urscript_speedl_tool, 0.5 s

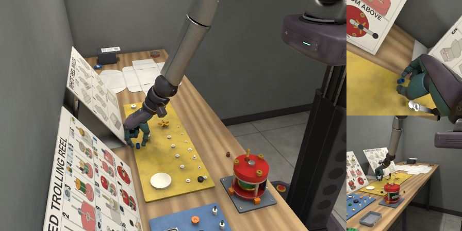R -143 585 763, 0 100 0, -99 0 -14, 12, tips 15 27 125, 15 66 125, 7 43 74, -10 40 66, -21 39 59. Base. Camera 614, -1 53 85, 100 3 0

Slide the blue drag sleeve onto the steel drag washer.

speedl(in_tool([0.000, 0.001, -0.001, 0.00, 0.00, -0.02]), a=5)
rq_move(246)
set_thumb([0.000, 0.012, 0.000])
set_index([0.001, -0.010, 0.000])
set_middle([0.000, 0.000, 0.000])
set_ring([0.000, 0.000, 0.000])
set_little([0.000, 0.000, 0.000])
set_base([0.000, 0.000, 0.000])
